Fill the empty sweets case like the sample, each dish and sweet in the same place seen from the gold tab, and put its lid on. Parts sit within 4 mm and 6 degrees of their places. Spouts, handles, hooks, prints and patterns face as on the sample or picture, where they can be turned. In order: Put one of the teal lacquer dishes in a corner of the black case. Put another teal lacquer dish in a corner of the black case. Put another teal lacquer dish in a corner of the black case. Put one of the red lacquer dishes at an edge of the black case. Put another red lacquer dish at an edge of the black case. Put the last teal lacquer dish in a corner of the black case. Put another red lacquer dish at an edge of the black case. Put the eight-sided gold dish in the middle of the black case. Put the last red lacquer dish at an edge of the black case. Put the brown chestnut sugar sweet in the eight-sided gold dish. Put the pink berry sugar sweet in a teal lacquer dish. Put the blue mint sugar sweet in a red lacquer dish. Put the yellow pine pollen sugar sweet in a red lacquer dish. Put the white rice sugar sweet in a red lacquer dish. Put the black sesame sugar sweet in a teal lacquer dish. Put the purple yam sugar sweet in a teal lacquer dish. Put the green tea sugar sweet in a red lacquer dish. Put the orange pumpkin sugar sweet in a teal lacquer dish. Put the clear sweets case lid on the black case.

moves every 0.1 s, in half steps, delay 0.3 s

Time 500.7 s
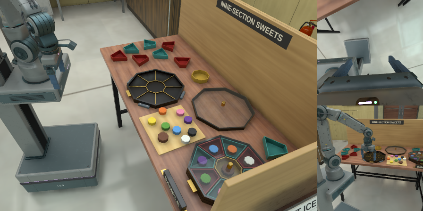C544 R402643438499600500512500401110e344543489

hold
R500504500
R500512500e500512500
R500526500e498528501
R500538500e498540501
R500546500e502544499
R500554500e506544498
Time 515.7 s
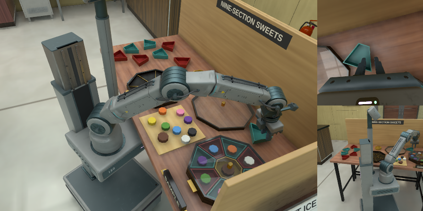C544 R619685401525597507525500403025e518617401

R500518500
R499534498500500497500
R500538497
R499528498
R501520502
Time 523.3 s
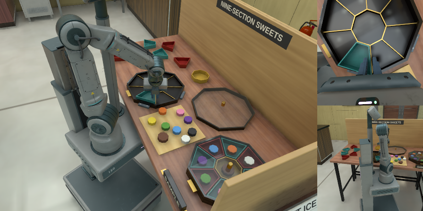C544 R501689466500597526600500501015e433584424

R501462502
R500482500
hold
R500500500
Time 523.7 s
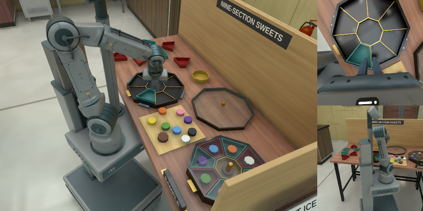C544 R500676466500597525600500501015e424586425

hold
B499500500
B492500501
B481500503
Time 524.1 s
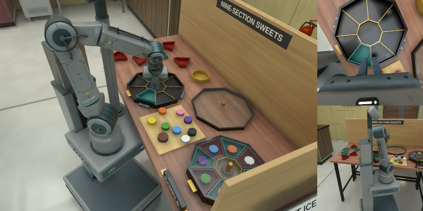C544 R501674466500597525600500501015e423586425

B467500506
B455500509
B446499510
B439499511
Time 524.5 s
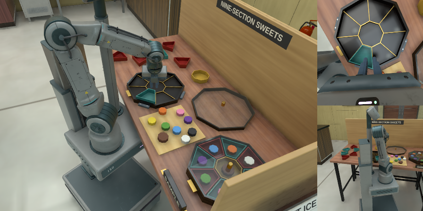C544 R498674468500597525600500501015e421586427

B435499510
B435499509
B438499510
B443500509
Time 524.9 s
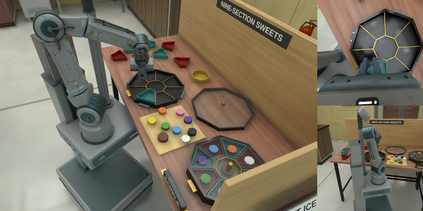C544 R484674483499597525600500504015e405586442

B450500507
B460500507
B472500506
B486500503
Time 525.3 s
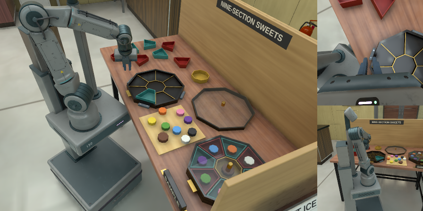C544 R461674506498597525600500507015e386586460

hold
hold
hold
hold
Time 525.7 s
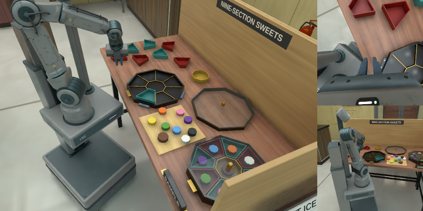C544 R450674515498597525600500508015e376586468

hold
R502498513499498498510
R506498531497496500500
R510500553494492499500
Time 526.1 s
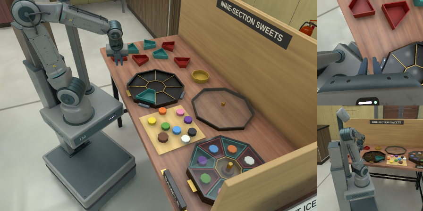C544 R451674515498597525600500508015e377586468

R513502570494490499500
R515504586493490498500
R516506595493490498500
R517506600493490498500
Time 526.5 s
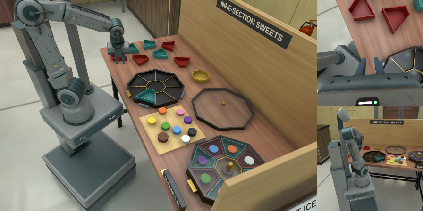C544 R452674521498597523599500511025e382585468

R517506600493488498500
R518506601493488498500
R518506601493490498500
R518506601493490498500
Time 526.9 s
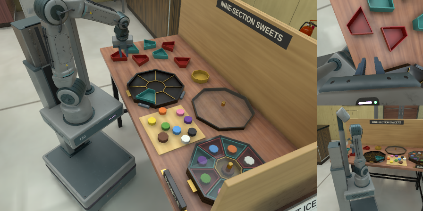C544 R456675540498599517598499519025e405583468

R517506600493490498500
R519506598493488498500
R519506598493488498500
R518506594493490498500
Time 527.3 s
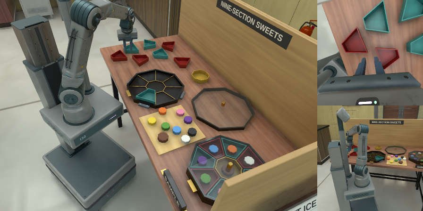C544 R459676559498599512597499526025e434590476

R515508586493490498500
R513520570493490498500
R511534554493490498500
R508536537496492498500
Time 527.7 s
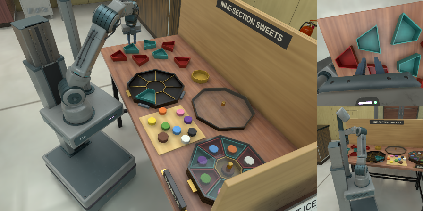C544 R464678582499600505594500535025e447602495

R504530522499494498500
R503518510
R500506507
hold
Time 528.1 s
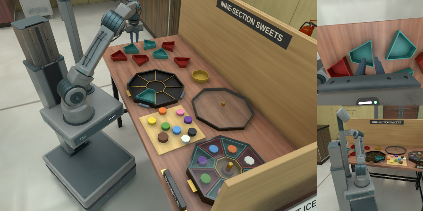C544 R466683595500600500591500541025e451613509

R500498500
hold
hold
R504512495
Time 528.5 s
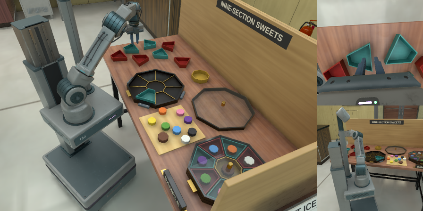C544 R466686596500600500591500542025e451615511

R507526492
R507532492
R502526496500498500500
R499518498
R500512500
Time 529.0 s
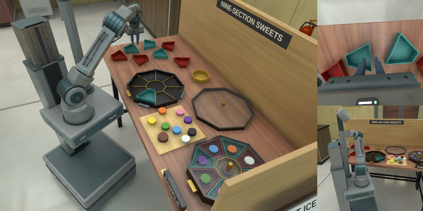C544 R467688596500600500591500542025e452615510

hold
hold
R499500498500500500475
hold
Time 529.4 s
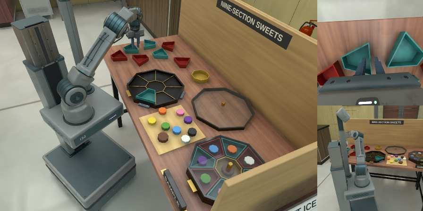C544 R467692595500600500590500543025e453616510

hold
hold
hold
hold
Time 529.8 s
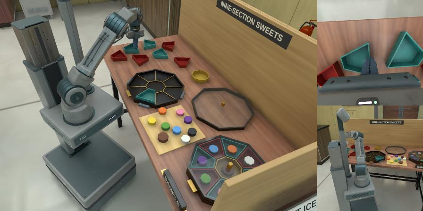C544 R468693595500600500590500543002e453616510

R500476500
R502452499
R506444491500496500500
R513452480500492500500
R522462463500486500500
R533468448500480500500
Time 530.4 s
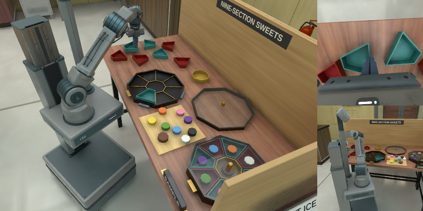C544 R468688595500600500590500543002e452615510

R543480430498478501500
R552488419498478501500
R557494412500476500500
R559496409500476500500
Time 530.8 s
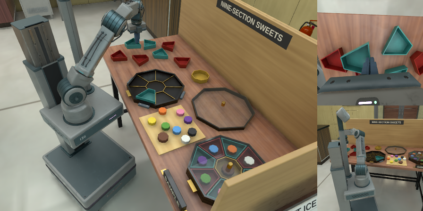C544 R472680588500600500586500552002e452610503

R561498407500476500500
R561500405500476500500
R561498405500476500500
R559500406500478500500
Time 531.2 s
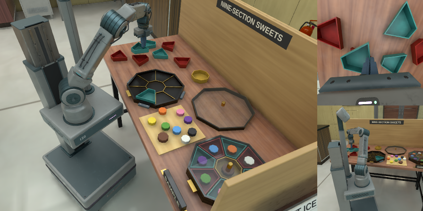C544 R484678570500600500575500566002e455605488

R561500407500478500500
R561500407500476500500
R559502411500476500500
R552502419499476498500
